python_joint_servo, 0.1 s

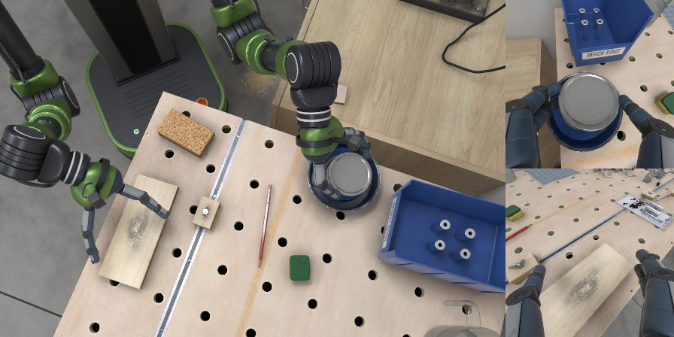R joints 0 24 123 43 -100 87, 655 -142 85, 78 5 -63, 14 -99 9, 126, tips 0 -75 146, 12 74 147, -12 74 147. L joints 6 35 108 21 -91 110, 728 290 94, 57 35 -75, 52 -85 0, 80, tips 0 50 146, 12 -49 147, -12 -46 147. Torso joints 455. Camera 842 38 930, -23 10 -97, 42 91 -1
right.servo_j([0.005, 0.416, 2.140, 0.755, -1.739, 1.512])
right.gripper.move(0.126)
right.move_thumb(0.000, -0.075, 0.146)
right.move_index(0.012, 0.074, 0.147)
right.move_middle(-0.012, 0.074, 0.147)
left.servo_j([0.106, 0.612, 1.884, 0.370, -1.581, 1.923])
left.gripper.move(0.080)
left.move_thumb(0.000, 0.050, 0.146)
left.move_index(0.012, -0.049, 0.147)
left.move_middle(-0.012, -0.046, 0.147)
torso.move(0.455)

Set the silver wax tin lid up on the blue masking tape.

right.servo_j([0.005, 0.416, 2.141, 0.755, -1.739, 1.513])
left.servo_j([0.100, 0.566, 1.928, 0.347, -1.534, 1.898])
left.gripper.move(0.065)
left.move_thumb(0.000, 0.038, 0.146)
left.move_index(0.012, -0.037, 0.146)
left.move_middle(-0.012, -0.038, 0.147)
